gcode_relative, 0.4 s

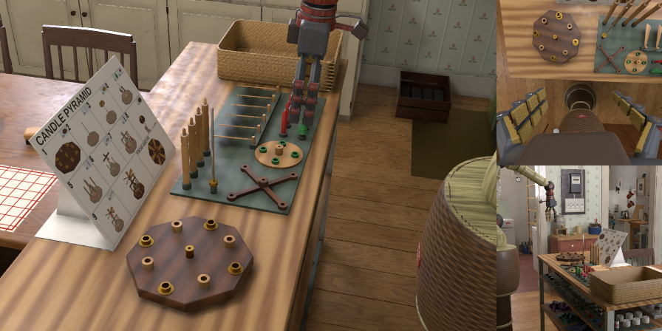R 481 30 349, 7 1 -100, 8 -100 0, 130. Base. Camera 365 1044 907, 18 -80 -57, -97 -23 2

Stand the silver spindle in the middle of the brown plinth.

G91 G1 X59.2 Y-49.1 Z-63.4 A0.8 B-8.6 C8.1 S76.7
